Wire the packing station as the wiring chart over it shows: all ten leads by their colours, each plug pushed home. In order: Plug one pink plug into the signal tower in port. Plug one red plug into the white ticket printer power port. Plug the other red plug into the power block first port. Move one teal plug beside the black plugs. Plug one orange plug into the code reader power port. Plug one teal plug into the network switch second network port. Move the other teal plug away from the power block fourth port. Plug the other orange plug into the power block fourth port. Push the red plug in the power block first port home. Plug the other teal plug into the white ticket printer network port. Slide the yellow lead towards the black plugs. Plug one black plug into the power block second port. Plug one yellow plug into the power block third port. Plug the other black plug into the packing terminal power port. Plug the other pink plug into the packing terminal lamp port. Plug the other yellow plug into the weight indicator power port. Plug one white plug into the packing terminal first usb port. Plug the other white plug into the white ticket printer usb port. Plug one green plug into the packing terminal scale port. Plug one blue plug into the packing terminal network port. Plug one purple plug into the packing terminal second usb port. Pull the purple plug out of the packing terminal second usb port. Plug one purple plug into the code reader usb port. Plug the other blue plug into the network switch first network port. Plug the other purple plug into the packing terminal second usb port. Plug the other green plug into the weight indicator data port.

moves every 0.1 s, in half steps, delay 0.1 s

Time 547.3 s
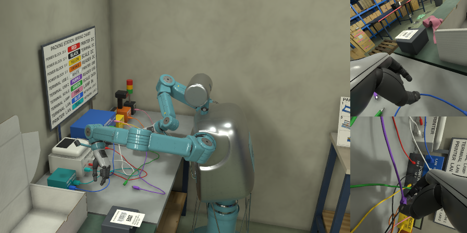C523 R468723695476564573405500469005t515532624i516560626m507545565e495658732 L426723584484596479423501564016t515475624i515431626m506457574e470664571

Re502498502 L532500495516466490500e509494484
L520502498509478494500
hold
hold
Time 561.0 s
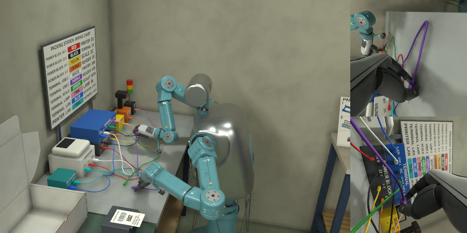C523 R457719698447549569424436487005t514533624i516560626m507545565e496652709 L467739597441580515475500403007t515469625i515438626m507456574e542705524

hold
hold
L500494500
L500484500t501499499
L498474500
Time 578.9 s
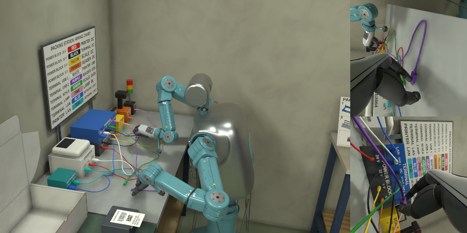C523 R457719698447549569424436487004t515533624i515560626m507545565e496652709 L465736587443582510483500401017t515476624i515432626m506456574e546707524

Li500499500
hold
L500498502i500501500
L501494504t501496499i501506499m500500499
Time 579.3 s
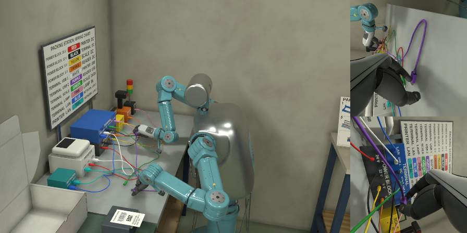C523 R457719698447549569424436487004t514533624i515560626m507545565e496652709 L465736587443582510483500401017t515476624i515431625m506456574e546707524

L502494510500498498500t501491498i502510498m500500497
L504494518499494496500t501487497i502513496
L505496525499490494500t499500501i499498501m500500501e485494497
L506500529501490494500t499502501i499498501
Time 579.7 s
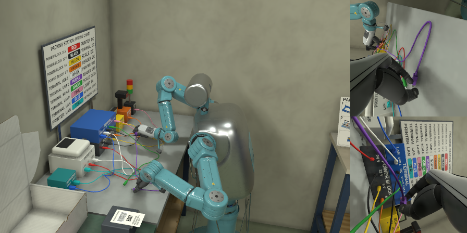C523 R457719698447549569424436487004t514533624i515560626m507545565e496652709 L466735590445583508486500401002t516466622i517442623m506456572e544706524

L505508523501492496500t500498500i500502500m500500499
L503516512t500503501i499496501m500500501
L501518504
L500514500
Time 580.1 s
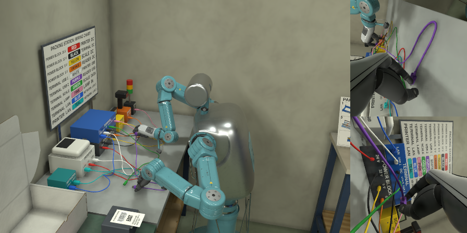C523 R457719698447549569424436487004t514533624i515560626m507545565e496652709 L466737594447584505491500400007t515469624i516438625m506457573e542704524

L500510500
Li500499500
hold
L500502500
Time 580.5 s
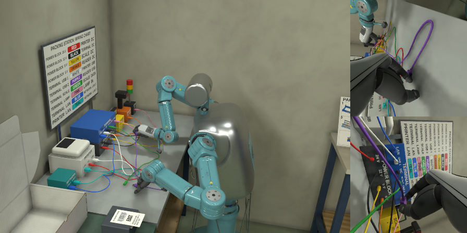C523 R457719698447549569424436487004t514533624i515560626m507545565e496652709 L467739594446584505490500400011t515472624i515435625m506456574e542704524

hold
L500498498t501497499i500503499
L499490496t501492498i501507498m500500498
L500478498t501488497i501511497m500500497
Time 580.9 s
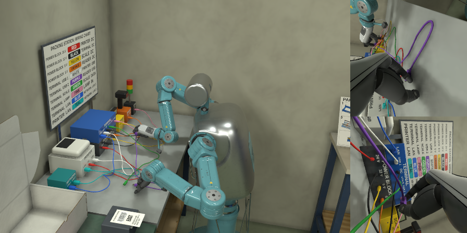C523 R457719698447549569424436487004t514533624i515560626m507545565e496652709 L467738593447584505490500400009t515471624i515437625m506456574e542704524

L501472504t501490497i501509497m500500497
L500478510500506500500t499505502i499495502m500500502
L498492511500506500500t499509503m500500502
Lm500500502
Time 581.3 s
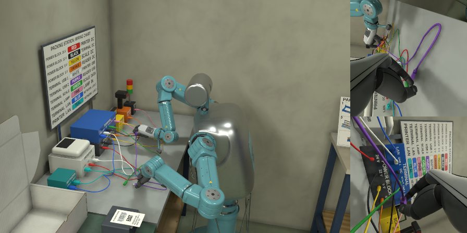C523 R457719698447549569424436487004t514533624i515560626m507545565e496652709 L466734595447584507488500401004t515467624i516439625m506456573e540703523

Lm500500501
Lt500501500
L500496508494506499500t500502500i500497500
L501490522485516497500
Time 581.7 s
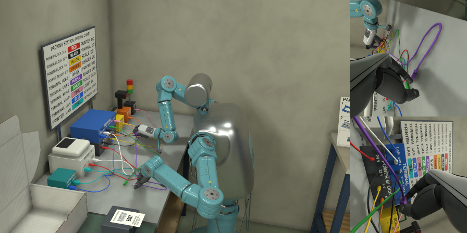C523 R457719698447549569424436487004t514533624i515560626m507545565e496652709 L466734595447584507487500401009t515470625i515437625m506456574e540703523

L503492532478522494500
L506496536476524495500
L504504530477522497500
L503510524479520498500
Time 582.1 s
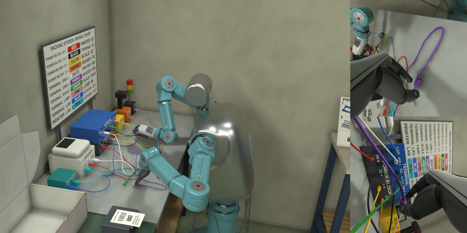C523 R457719698447549569424436487004t514533624i515560626m507545565e496652709 L467733602450587501470483406011t515472625i515434625m506456574e523693523

L503518514485514499500
L501520506
L500518500
L500514500
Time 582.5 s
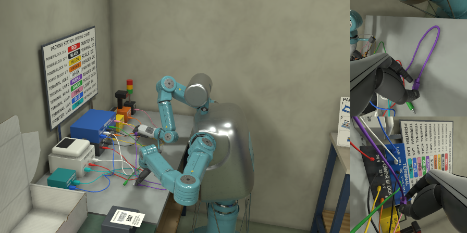C523 R457719698447549569424436487004t514533624i515560626m507545565e496652709 L468737604451587498464478409011t515472625i515434625m506456574e518690524

L500508500
hold
hold
L500502498502500500500t500495500i500503500
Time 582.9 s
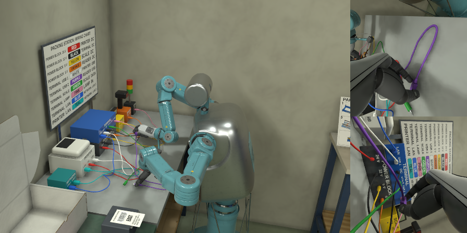C523 R457719698447549569424436487004t514533624i515560626m507545565e496652709 L468738604450587498464478409011t515472625i515435625m506456574e518690524

L500502498504500499500t500494500i500504500
L500502498505498497500t500494500i500505500
L500502498507496496500t500495500i500505500
L500504498514496497500t501497499i501503499
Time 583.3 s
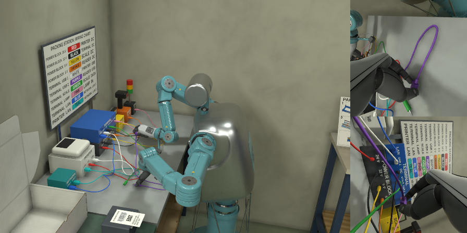C523 R457719698447549569424436487004t514533624i515560626m507545565e496652709 L468738604452588500465481408005t515467625i515438626m506456574e519691524

L499504496518496498500t501492497i501507497m500500498
L499504496518496498500t502486495i502511496m500500497
L499504496518496498500m500500497
L500504498514498499500t501491497i501507498m500500497
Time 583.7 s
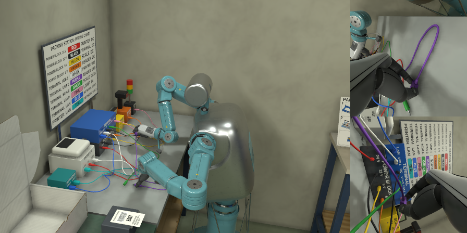C523 R457719698447549569424436487004t514533624i515560626m507545565e496652709 L468738603453588510468493406004t515466624i516439625m506456572e525694523

L500502498508498498500t501490497i501508498m500500497
L500496500506500499500t501488496i501510497m500500497
L500486500504500499500t502487496i502511497m500500497
L500472500t502489497i501509497m500500497e498506502
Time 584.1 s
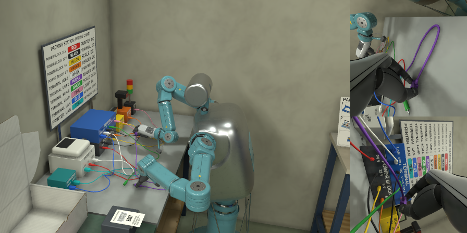C523 R457719698447549569424436487004t514533624i515560626m507545565e496652709 L468738603454587515468500405003t514466624i516440625m506456569e528695523

L500464500t501495499i501505499m500500497e496506501
Rt502508498 L498474500t500501501i500498501m500500497
L500490500t500500501i500500501m500499498
Lt500505502i499496502m500500509
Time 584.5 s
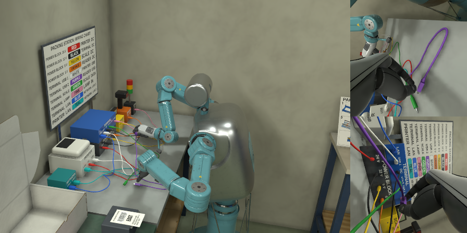C523 R457719698447549569424436487005t515533624i515560626m507545565e496652709 L468732603454587515468500405000t515459622i517445624m506456565e528696523

L500500500t500500502i500500502m500501510
Li500502501
L500500500
L500500502496502501500t500509500i499493500
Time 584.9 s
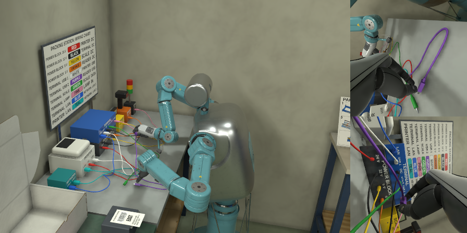C523 R457719698447549569424436487005t515533624i515560626m507545565e496652709 L468732603454587515468500405000t515460625i516445626m506457574e528696523

L501500504488504501500t500513500i499488500
L501502504482504500500
L501506504480504500500
L503510503482504504500
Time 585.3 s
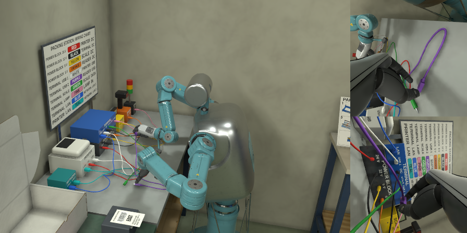C523 R457719698447549569424436487005t515533624i515560626m507545565e496652709 L468733603454588506466489407011t515472625i516434626m507457575e522692523

L500510502485504505500
L500514500491504504500
L500518500496502501500
L502518500
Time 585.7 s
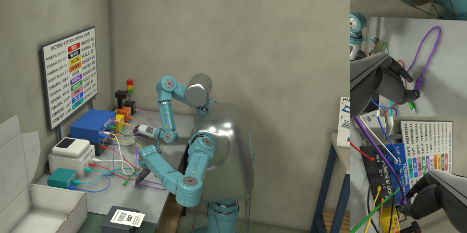C523 R457719698447549569424436487005t515533624i515560626m507545565e496652709 L468735604451587501464481409012t515472625i516434626m507457575e520691524

L500516502
L500510502
hold
hold
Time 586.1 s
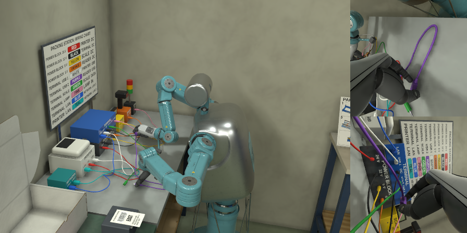C523 R457719698447549569424436487005t515533624i515560626m507545565e496652709 L468738604452587501464481409012t515472625i515434626m507457575e519691524

L500502498t500495500i500504500
Lt500494500i500506500
Lt500494500
L500502500t500494500i501507500
Lt500497499i501504499m500500499
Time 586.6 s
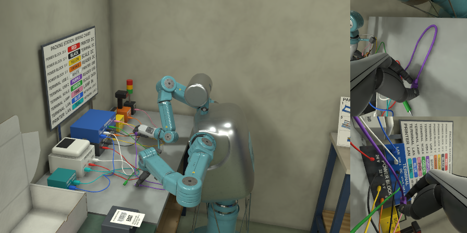C523 R457719698447549569424436487005t515533624i515560626m507545565e496652709 L468738604452588501464481409006t516468625i515438626m507457575e520691524

Rt500508498 Lt500496498i501505498m500500497
Lt500495498
Lm500500497
L500502498504500499500m500500497
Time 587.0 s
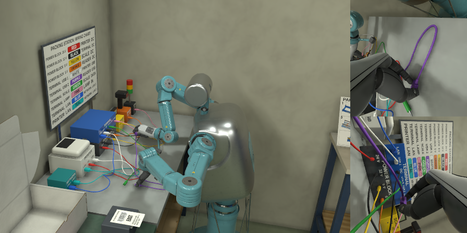C523 R457719698447549569424436487005t515533624i515560626m507545565e496652709 L468738604452588501464481409005t515468625i516439625m507457572e520691524

L500504498512498497500
L499504496518496498500
L499506496520496498500
L499506496518496498500
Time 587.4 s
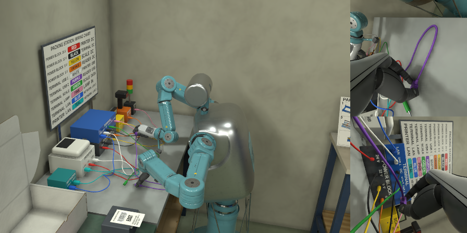C523 R457719698447549569424436487005t514533624i515560626m507545565e496652709 L468738603452588507465489407005t515468625i516440625m507456570e523693523

L499506496514496499500
L500506498510496500500
L500506500506496501500
hold
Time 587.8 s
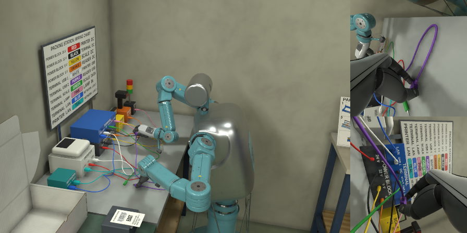C523 R457719698447549569424436487005t514533624i515560626m507545565e496652709 L468739603453587515468499405005t515468625i516440625m507456570e529695522

hold
Lt502492498m500500499
L498504498t503488497i501508498m500500498
L498504498498500500500t504485495i502511496m500500497
L498502500496498501500m500500497
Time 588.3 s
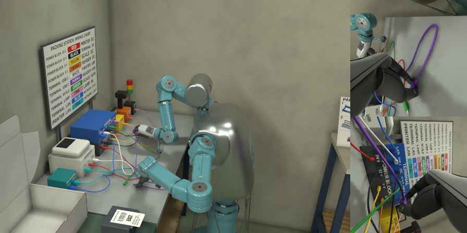C523 R457719698447549569424436487005t514533624i515560626m507545565e496652709 L468739603452586515469500405004t515467624i516440625m507456568e530696522

L500498500i502512496m500500497
L500490500t502487496m500500497
L500472500502500500500t501489497i502511497e498506502
L500458500504500499500t500493498i501507498m500499498e498508502
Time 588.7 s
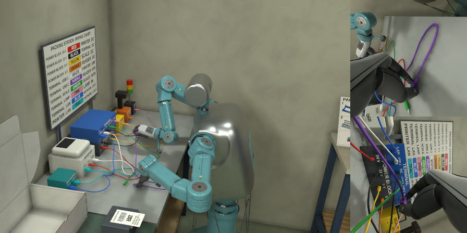C523 R457719698447549569424436487005t514533624i515560626m507545565e496652709 L468736603452587514470499405004t517467624i516440625m507456564e529696522

L500470500t500494499i501505499m500499499
L500488500m500499501
hold
Li500506498
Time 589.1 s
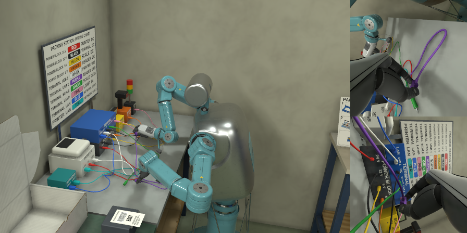C523 R457719698447549569424436487005t514533624i515560626m507545565e496652709 L468732603452586515470500405005t516467625i516439626m507455564e529697523

hold
R500498502502500498500 L495498505
R500494508500498492500 L486490513
R498486519502494483500e511478551 L473476528502500500500
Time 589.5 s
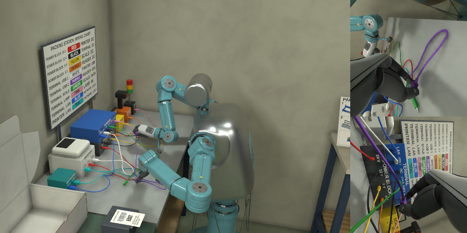C523 R457718698447549569423437487005t514533624i515560626m507545565e496652709 L467732604452587515470500405005t516467625i515439625m507455564e529696523

R497478531505492474500e522466575 L459460548503500497500
R495474542505490468500e539452586 L448450560
R495470544507488466500e546460599 L441444568504500499500
R497468544508488463500e549472606 L439442570506500499500
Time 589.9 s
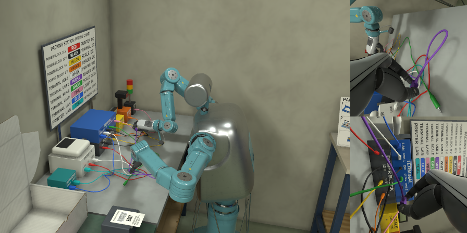C523 R457714705454557568414454480005t514533624i515560626m507545565e501644723 L458723614454587517470502405005t516467625i515439625m507455565e514687525

R495470544510488463500t502509498i502491498e551484606 L439442570t500492497i501507498
R496472548511486465500t502510497i502490497m500500499e552500609 L439442570504502499500t500491497i501509498
R497476560510482469500t502511497i502488497m500500498e554524619 L442444572506502499500t500489496i501510497m500500499
R496484577507478476500t501513497i501487496e566548633 L447452579t501489497i502511497
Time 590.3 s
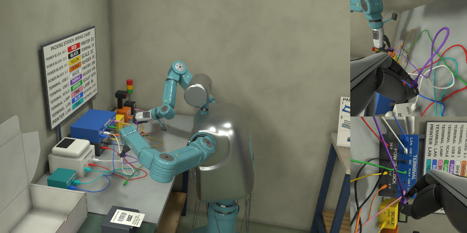C523 R456708715462563568407479468004t515533624i516560626m507545565e512641745 L445711629455587520469505405005t516467624i515439626m507455564e496674536

R496494595507474484500t502514496i502486495e583578646 L459464587504500501500t501487496i502513496
R497500609506470489500i502485495e606598643 L474478596504500499500m500500499
R500502615506468490500t502515495e625606623 L487490603506500499500t501489497i502511497
R501502618507468492500i502486495e632600592 L495496608506500499500t501487496i502512496
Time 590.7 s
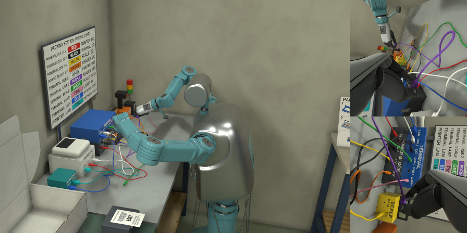C523 R455707735457565563414492450004t515533624i516560626m507545563e529655775 L438704648457587522469509405004t516467624i516440625m507455563e483665550

R497504619507468492500t501514495e626588563 L495500610506500499500i502513496
R496508615505466493500e611580540 L495500610
R497514611505464495500 L495502610504502499500
R497522601503464497500 L494502606506502499500
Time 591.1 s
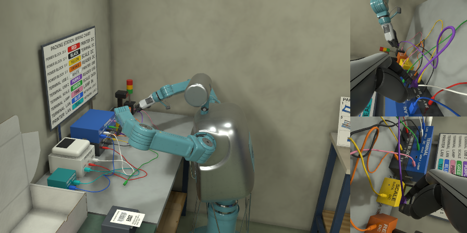C523 R455708759446565553428498430004t515533624i515560626m507545563e555675789 L437704672458587525469512406004t516467624i516440626m507455563e473659569

R496532587500464500500 L495500601
R496538577498466502500 L496502595504500499500
R495542573498466502500 L491506592506500499500
R494544569498466500500 L486510587
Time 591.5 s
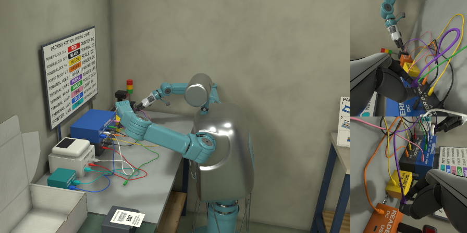C523 R454715776435565538448498415004t515533624i516560626m507545563e566684791 L436704693459587528468515406004t516467624i516440626m507455563e468658588

R492546569498466500500 L479518582504500501500
R492546569498464500500t501509498i501490497m500501499 L472528578504502501500
R494536557498470500500t501507498i501493498m499500500 L471530557
R494524538498478502500m500500501 L477526534502500500500
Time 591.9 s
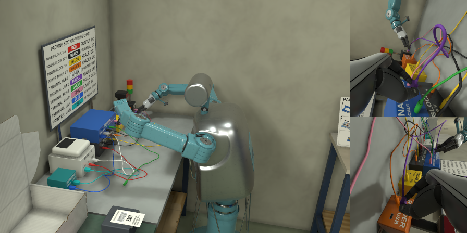C523 R452725791428566520470496405005t515533624i515560626m507545563e562685791 L431709711460587530467518407004t516467624i516440626m507455563e466665606

R489524523498488502500e467512497 L486514513
R476532513500496500500m500500502e463516498 L495506505i502512496
R479530507 Lt501491498i501508498
R488512501 L498502498t501494498i501505498
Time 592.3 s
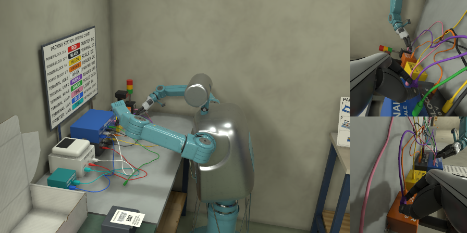C523 R449731795426566513478495403005t515533624i515560626m507545564e554686790 L429712714460586531467518407004t516467624i516440626m507455563e465670612

L500498498m500500501
hold
R500502500 Lm500501502
hold
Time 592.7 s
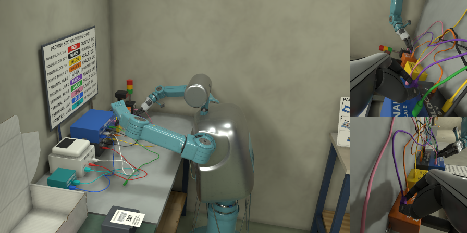C523 R448732795426566514477495403005t515533624i515560626m507545565e552687790 L429711714460586531467518407005t516467624i516439625m507455564e465670611

hold
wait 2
L497502503
R500500500500498500500 L493506506
L493506506
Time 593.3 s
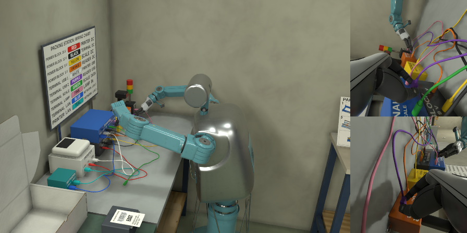C523 R448732795426566514477495403005t515533624i515560626m507545565e552687790 L428712714460586531467518407005t516467624i516439625m507456565e465670612

L495502503
L494498501
L494498501
L495500503500498498500
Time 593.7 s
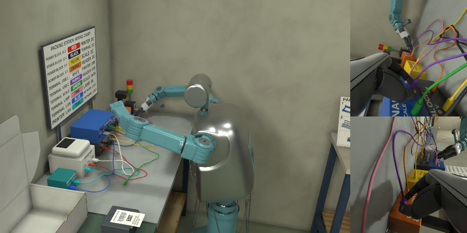C523 R448732795426566513478495403005t515533624i515560626m507545565e552687790 L427712715460586531467518407005t516467624i516439625m507456565e465671613

L493500504
L494500501498498498500
Lt499493498i501507498
L498500500500500500500t498492498i501509498m499499499
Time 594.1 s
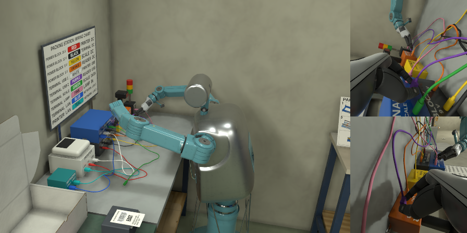C523 R448732795426566513478495403005t515533624i515560626m507545565e552687790 L426712715461587529469517407004t517467624i516439625m507456565e465672615

Lt498490497i501510497
Lt499489497i502511497m500499498
Lt499488496i502512496
L494500499500504500500t501478492i504522491m500500501
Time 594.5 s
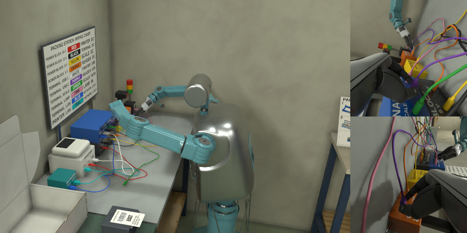C523 R448732795426566513478495403005t515533624i515560626m507545565e552687790 L426712715461587530468518407004t517467624i516440625m506455564e465672615

L489500498500510500500t502466484i506533483
L487500499500514500500t503462481i507537479m500500501
L485500499500510502500m500500499
L484502501500506502500
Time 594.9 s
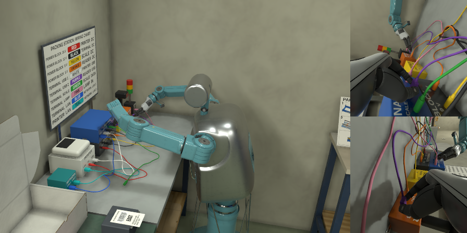C523 R448732795426566513478495403005t515533624i515560626m507545565e552687790 L425712715463587532463518409003t518465624i516440625m506455564e465675616

L482502500500506500500
L480502500500506500500
L476504501500504502500
L478504501
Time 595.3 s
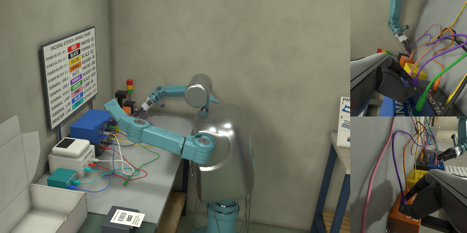C523 R448732795426566513478495403005t515533624i515560626m507545565e552687790 L425712715466588533458517411002t520465624i516440625m506455563e465677618

hold
hold
L490504500502488502500
L496504501502480502500
